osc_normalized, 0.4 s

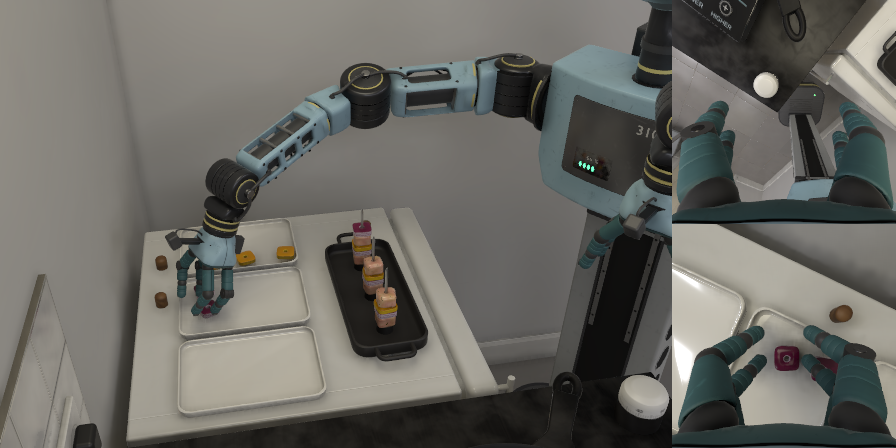R 663 -457 45, 40 -7 -92, -18 -98 0, 40, tips 19 -28 131, 19 28 131, -19 28 131, -19 -28 131. L 399 164 284, 0 0 -100, 0 -100 0, 112, tips 19 66 131, 19 -66 131, -19 -66 131, -19 66 131. Base. Camera 1164 384 837, -59 -59 -56, -70 71 -1

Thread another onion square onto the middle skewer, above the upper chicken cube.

[-0.008, -0.013, -0.081, 0.000, 0.000, 0.000, 0.29, 0.000, 0.000, 0.000, 0.000, 0.000, 0.000, 0.000, 0.000, 0.000, 0.000, 0.000, 0.000, 0.000, 0.000, 0.000, 0.000, 0.000, 0.000, -1.00, 0.000, 0.000, 0.000, 0.000, 0.000, 0.000, 0.000, 0.000, 0.000, 0.000, 0.000, 0.000, 0.000, 0.000, 0.000]
